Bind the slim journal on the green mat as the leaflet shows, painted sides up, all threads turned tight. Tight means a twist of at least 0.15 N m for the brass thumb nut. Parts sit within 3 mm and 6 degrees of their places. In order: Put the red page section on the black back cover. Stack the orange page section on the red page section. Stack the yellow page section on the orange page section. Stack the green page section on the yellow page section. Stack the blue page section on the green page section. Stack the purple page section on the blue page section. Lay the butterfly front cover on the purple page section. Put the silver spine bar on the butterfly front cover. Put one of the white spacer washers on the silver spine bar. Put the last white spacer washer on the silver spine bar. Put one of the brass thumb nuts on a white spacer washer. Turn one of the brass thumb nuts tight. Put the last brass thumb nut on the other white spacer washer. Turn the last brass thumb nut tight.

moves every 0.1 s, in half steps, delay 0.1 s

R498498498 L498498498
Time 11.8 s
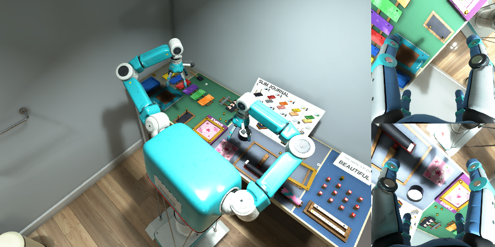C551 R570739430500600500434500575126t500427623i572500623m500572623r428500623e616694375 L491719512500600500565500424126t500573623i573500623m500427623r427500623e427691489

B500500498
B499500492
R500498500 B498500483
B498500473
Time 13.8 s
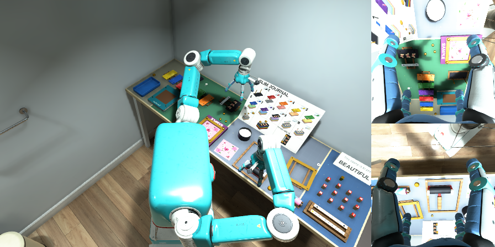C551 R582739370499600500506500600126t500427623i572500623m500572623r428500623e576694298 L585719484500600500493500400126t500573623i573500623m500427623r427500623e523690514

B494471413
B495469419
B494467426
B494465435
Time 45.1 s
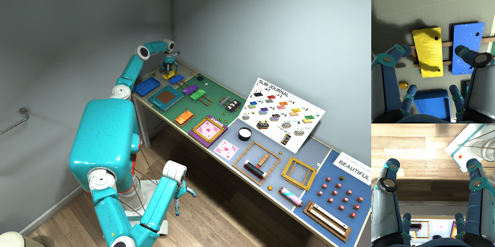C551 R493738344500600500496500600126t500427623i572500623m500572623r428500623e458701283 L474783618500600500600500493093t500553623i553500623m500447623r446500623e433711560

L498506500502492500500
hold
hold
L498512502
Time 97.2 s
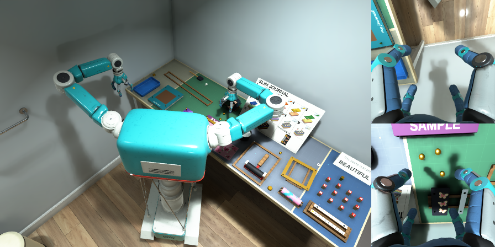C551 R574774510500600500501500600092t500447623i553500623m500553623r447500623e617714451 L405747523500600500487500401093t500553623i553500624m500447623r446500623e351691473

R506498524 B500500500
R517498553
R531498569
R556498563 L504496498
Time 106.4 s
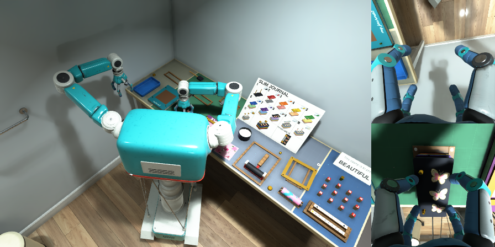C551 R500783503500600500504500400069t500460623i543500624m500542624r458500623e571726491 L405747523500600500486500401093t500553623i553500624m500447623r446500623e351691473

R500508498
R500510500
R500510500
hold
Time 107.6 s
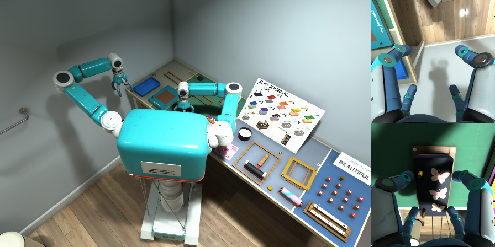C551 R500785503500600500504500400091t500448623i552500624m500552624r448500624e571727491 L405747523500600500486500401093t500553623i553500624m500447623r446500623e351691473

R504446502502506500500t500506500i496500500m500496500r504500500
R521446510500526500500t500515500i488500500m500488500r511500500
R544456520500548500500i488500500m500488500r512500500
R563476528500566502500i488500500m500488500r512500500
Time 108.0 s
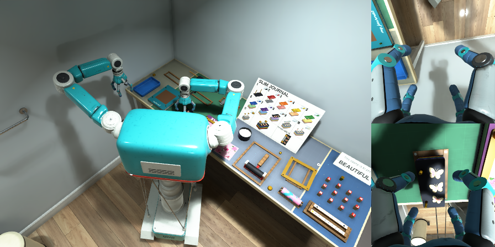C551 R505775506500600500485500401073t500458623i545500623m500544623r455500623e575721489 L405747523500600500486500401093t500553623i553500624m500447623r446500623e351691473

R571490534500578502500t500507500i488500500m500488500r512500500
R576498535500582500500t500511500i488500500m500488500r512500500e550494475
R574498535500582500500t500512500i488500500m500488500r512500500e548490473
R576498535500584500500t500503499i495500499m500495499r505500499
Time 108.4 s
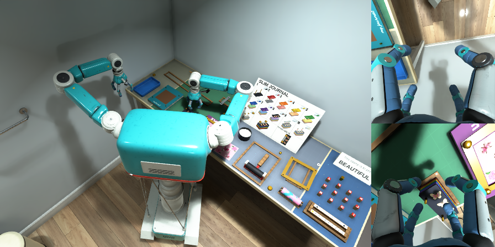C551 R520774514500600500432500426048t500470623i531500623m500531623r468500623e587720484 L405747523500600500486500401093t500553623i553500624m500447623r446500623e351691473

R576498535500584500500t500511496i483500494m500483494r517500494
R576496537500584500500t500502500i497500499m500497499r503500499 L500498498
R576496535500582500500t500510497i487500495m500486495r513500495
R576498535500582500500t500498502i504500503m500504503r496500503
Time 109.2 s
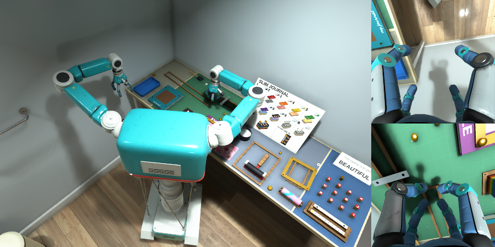C551 R553774530499600500409499541033t500476622i522500622m500522622r477500622e600719474 L405747523500600500486500401093t500553623i553500624m500447623r446500623e351690473

R574498535500584500500
R569502534500582500500
R565508530500582500500
R552522523500582500500e502508498
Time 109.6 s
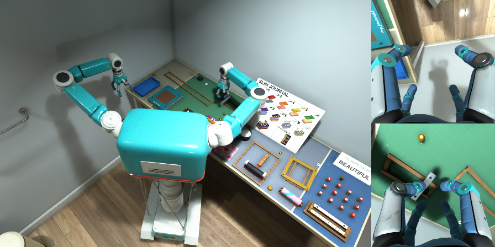C551 R569775538499600500451500587037t500474623i525500623m500525623r475500623e601720473 L405747523500600500486500401093t500553623i553500624m500447623r446500623e351690473

R536536517500580500500e498510502
R517540508500564498500
R506536503500548498500
R502520500502526500500
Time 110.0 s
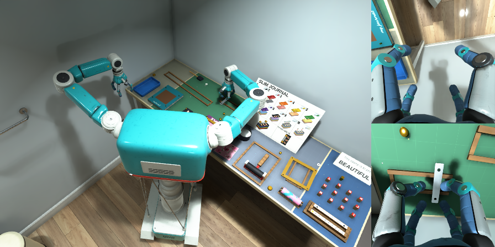C551 R574784541500600500497500600037t500474623i525500623m500525623r475500623e601723473 L405747523500600500486500401093t500553623i553500624m500447623r446500623e351691473

hold
R500498498500500500500
hold
hold
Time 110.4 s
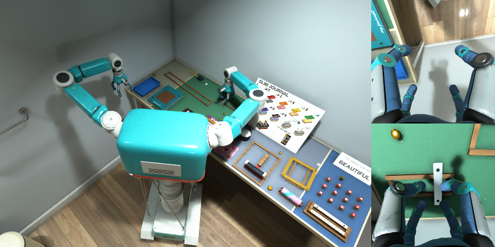C551 R574785541500600500501500600037t500474623i525500623m500525623r475500623e601724473 L405747523500600500486500401093t500553623i553500624m500447623r446500623e351691473

R499512506500496500500
R497528516
R497534516500496500500
R499528512t500504500i496500500m500496500r504500500
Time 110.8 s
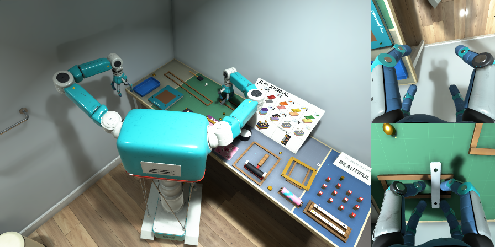C551 R573790543500600500499500600037t500474623i525500623m500525623r475500623e598727476 L405747523500600500486500401093t500553623i553500624m500447623r446500623e351691473

R500524504502498500500m500495500
R500520500t500504500i496500500r505500500
R500510498t500504500i495500500m500495500r505500500
R500500498500500500500t500504500m500495500r505500500
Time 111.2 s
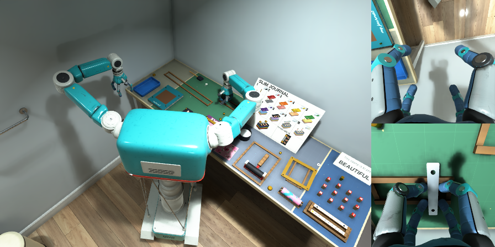C551 R573795544500600500498500600028t500479623i521500623m500521623r479500623e597729476 L405747523500600500486500401093t500553623i553500624m500447623r446500623e351691473

R500498498t500504500i495500500m500495500r505500500
Rt500504500i495500500m500495500r505500500
Rt500505500i501500500m500500499r499500500
R500500498t500505500i501500500r499500500
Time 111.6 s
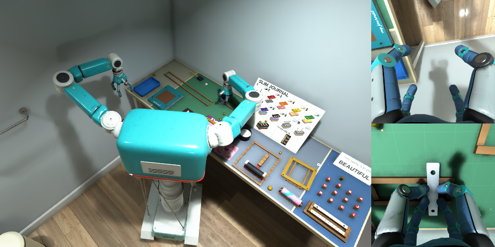C551 R573795544500600500498500600021t500484623i518500624m500518624r482500624e597729476 L405747523500600500486500401093t500553623i553500624m500447623r446500623e351691473

Rt500505500
Rt500506500
Rt500504500
Rt500509494i486500493m500487494r514500493
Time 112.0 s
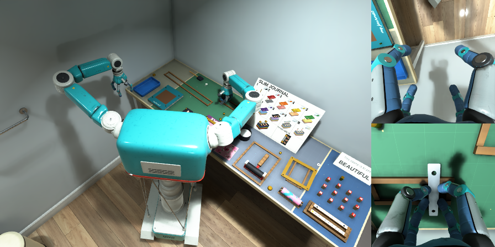C551 R573794544500600500498500600020t500487625i520500624m500520623r481500624e597729476 L405747522500600500486500401093t500553623i553500624m500447623r446500623e351691473

Rt500518488i473500485m500475486r526500485
R500500500t500524482i465500475m500467477r532500477
R500484500500494500500
R500462498500484500500
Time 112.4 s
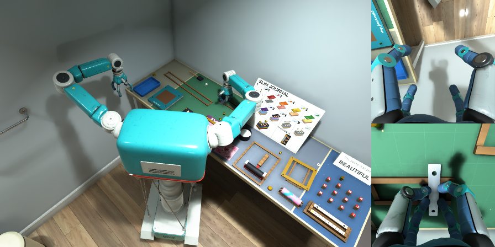C551 R573794544500600500496500600019t500487623i519500624m500519623r483500623e597729476 L405747523500600500486500401093t500553623i553500624m500447623r446500623e351691473

R500434498500460500500
R496420496500436500500
R479424492500422500500
R462440483500414500500e500470500
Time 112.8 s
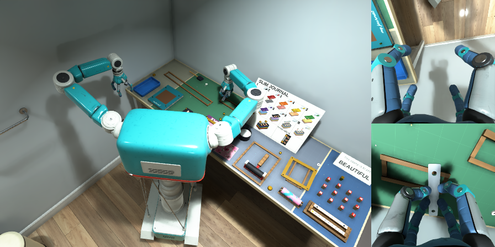C551 R572779544500600500456500590019t500487623i519500624m500519623r483500623e598722476 L405747523500600500486500401093t500553623i553500624m500447623r446500623e351691473

R435462474500410500500e496480502
R417482468500412498500e489492509
R405494467500412498500e481494514
R402500465500412500500
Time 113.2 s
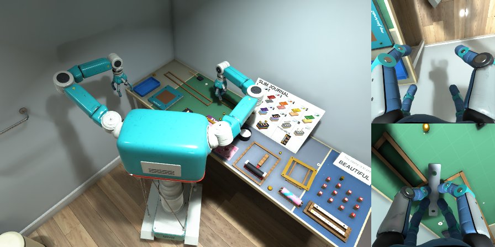C551 R555775537500600500410500543019t500487623i519500624m500519623r483500623e596719477 L405747523500600500486500401093t500553623i553500624m500447623r446500623e351691473

R402500465500412500500
R404502463500414500500
R402500465500414500500
R402500465498412500500
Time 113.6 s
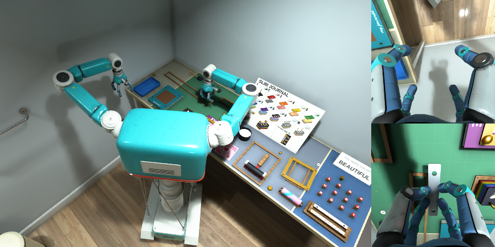C551 R534775530500600500402500479019t500487623i519500624m500519623r483500623e589720482 L405747523500600500486500401093t500553623i553500624m500447623r446500623e351690473

R402500463500412500500
R404498465500414500500e448496527
R404498465500414500500
R402500465500412500500
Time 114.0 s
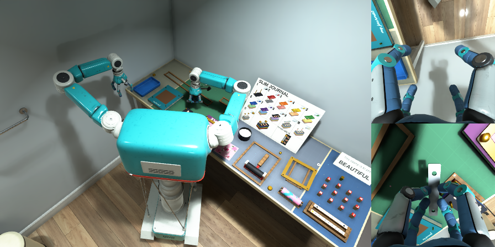C551 R513776522500600500436500423019t500487623i519500624m500519623r483500623e577721489 L405747523500600500486500401093t500553623i553500624m500447623r446500623e351691473

R402500463500412500500
R406500464500416500500
R423498471500430500500
R444498479500448500500
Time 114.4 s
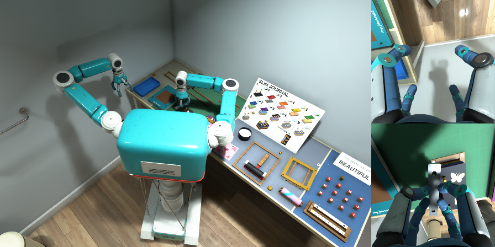C551 R493776515500600500492500400019t500487623i519500624m500519623r483500623e563722493 L405747523500600500486500401093t500553623i553500624m500447623r446500623e351691473

R471498489500472502500
hold
R500498498
hold
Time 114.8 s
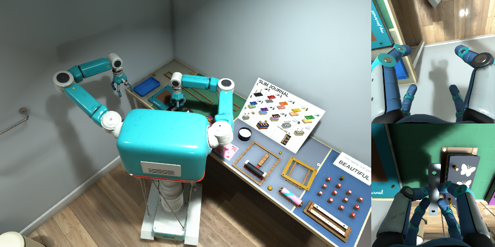C551 R490776514499600500504500400019t500487623i519500624m500519623r483500623e560722494 L405747523500600500486500401093t500553623i553500624m500447623r446500623e351691473

R502498496500500500500
R515500485
R530502473
R535502469
R529504471500498500500
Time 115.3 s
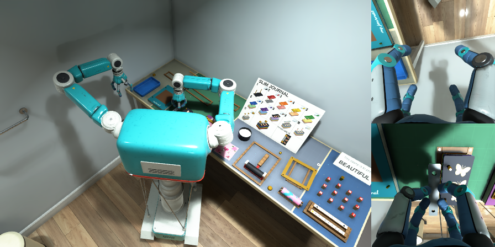C551 R494777510499600500504500400019t500487623i519500624m500519623r484500623e566723492 L405747523500600500486500401093t500553623i553500624m500447623r446500623e351691473

R516506482
R505508493500500498500
R502508498
R500506498
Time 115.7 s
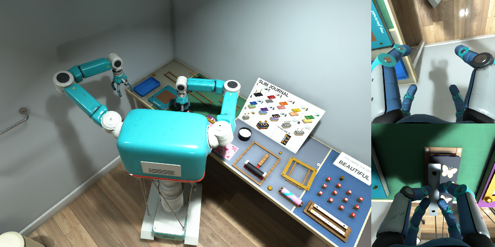C551 R497779507500600500505500400019t500487623i519500624m500519623r484500623e568724492 L405747523500600500486500401093t500553623i553500624m500447623r446500623e351691473

R500504498
R500504500e500498500
R500502500
hold
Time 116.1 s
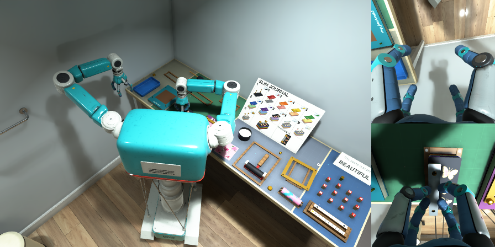C551 R497781507500600500505500400019t500487623i519500624m500519623r484500623e568724492 L405747523500600500486500401093t500553623i553500624m500447623r446500623e351691473

R500498498
hold
hold
R500500498
R500504498
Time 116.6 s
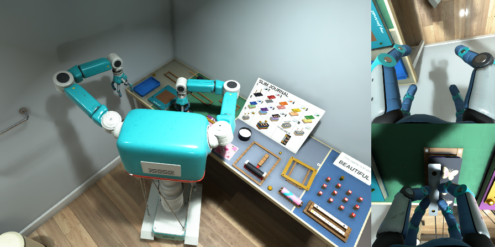C551 R497781507500600500505500400019t500487623i519500624m500519623r484500623e568724492 L405747523500600500486500401093t500553623i553500624m500447623r446500623e351691473

R502506500
R502504500
R498502498
R496500496
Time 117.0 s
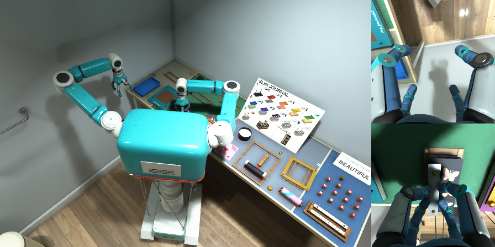C551 R497782507500600500505500400019t500487623i519500624m500519623r484500623e568725492 L405747523500600500486500401093t500553623i553500624m500447623r446500623e351691473

R500500496
R504498498
R502498500
R498498502
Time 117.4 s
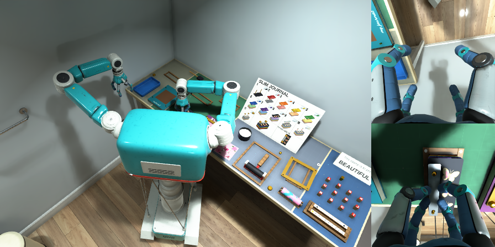C551 R497783507500600500505500400019t500487623i519500624m500519623r484500623e568725492 L405747523500600500486500401093t500553623i553500624m500447623r446500623e351691473

R498500498
R499500494
R502500498
R502500502
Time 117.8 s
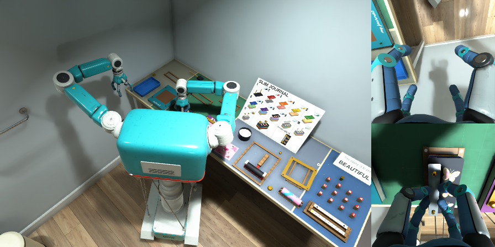C551 R497783507500600500505500400019t500487623i519500624m500519623r484500623e568725492 L405747523500600500486500401093t500553623i553500624m500447623r446500623e351691473

hold
R500502498
R498504498
R498504498
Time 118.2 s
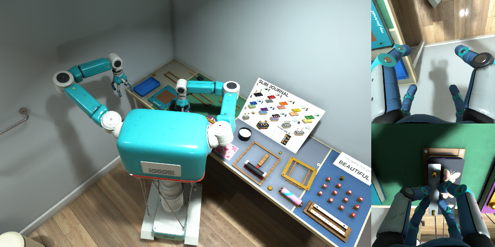C551 R497784507500600500505500400019t500487623i519500624m500519623r484500623e568726492 L405747523500600500486500401093t500553623i553500624m500447623r446500623e351691473

hold
hold
hold
R500496498t500521486i468500479m500470480r529500480
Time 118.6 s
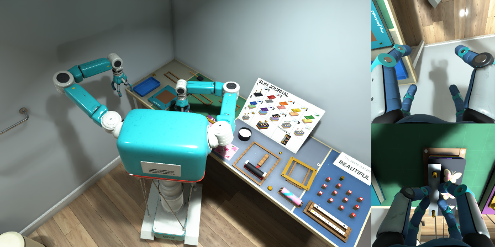C551 R497785507500600500505500400019t500487623i519500624m500519623r484500623e568726492 L405747523500600500486500401093t500553623i553500624m500447623r446500623e351691473

Rt500509493i482500490m500483491r515500491
R500494498t500493499i499500498m500500499r498500499
Rt500488500i506500499m500507500r491500500
R500494500t500486501i508500500m500508500r489500501
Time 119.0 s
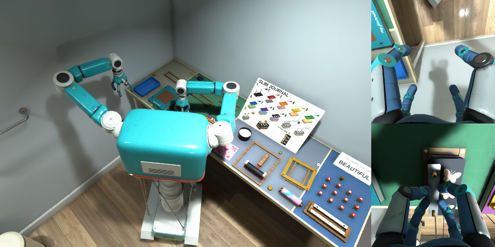C551 R497784507500600500505500400025t500481622i520500622m500520622r482500622e568726492 L405747523500600500486500401093t500553623i553500624m500447623r446500623e351691473

R500490500t500492501m500507501
R500472498i503500501m500503501r496500501
R500454496t500501500
R500448498t500501500r501500500
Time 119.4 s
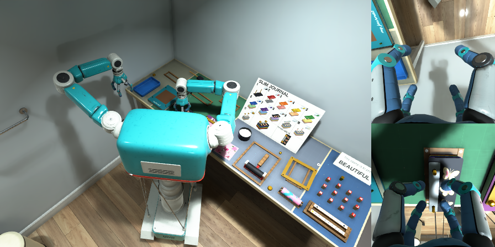C551 R497779507500600500505500400039t500474623i526500623m500526623r473500623e568723492 L405747523500600500486500401093t500553623i553500624m500447623r446500623e351691473

R502456498
R502472498
R500488498
hold
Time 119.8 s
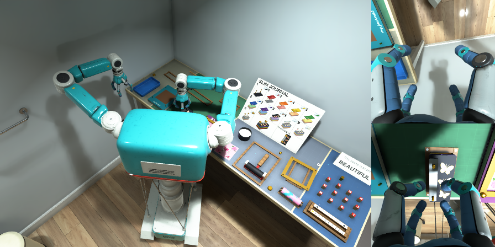C551 R497773507500600500505500400039t500474623i526500623m500526624r474500623e568720492 L405747523500600500486500401093t500553623i553500624m500447623r446500623e351691473

hold
Rr499500500
Rt500493503i510500502m500506502r490500502
Rt500478505i529500504m500521504r468500503
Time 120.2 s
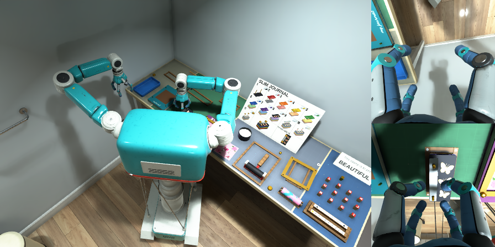C551 R497773507500600500505500400041t500473624i528500624m500527624r472500624e568720492 L405747523500600500486500401093t500553623i553500624m500447623r446500623e351691473

Rt500465503i549500497m500537502r447500496
Rt500465498i553500488m500539497r443500485
Rt500474495m500528495r459500482
Rt500486496
